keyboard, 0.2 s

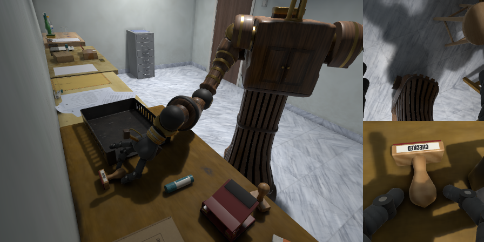R -164 476 468, -65 71 -29, -47 -7 88, 45, tips 0 -32 145, 23 102 129, 0 30 147, -23 102 129. L 773 238 552, -17 95 -25, -97 -21 -14, 126, tips 0 76 145, 23 -74 147, 0 -74 147, -23 -74 147. Camera 1285, 2 51 86, 100 -5 0

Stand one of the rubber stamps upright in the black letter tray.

R> a2 s1 q1
